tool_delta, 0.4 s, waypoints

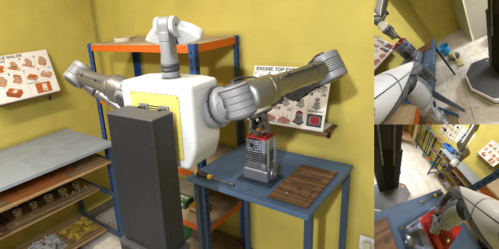R 293 574 1532, 10 99 -5, -98 11 19, 0, tips 18 40 123, 20 61 124, 7 48 68, -11 46 60. L -192 701 1605, 0 100 0, -93 0 36, 74, tips 9 10 133, 16 -112 134, 6 -47 81, -11 -43 72. Base. Camera 817, -2 31 95, 100 8 0

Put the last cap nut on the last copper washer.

R491498478500500500506t500496500i499505500m500500506r500499507 L500500500500500500501t500500500i500500500m500500500r500500500 B500500500
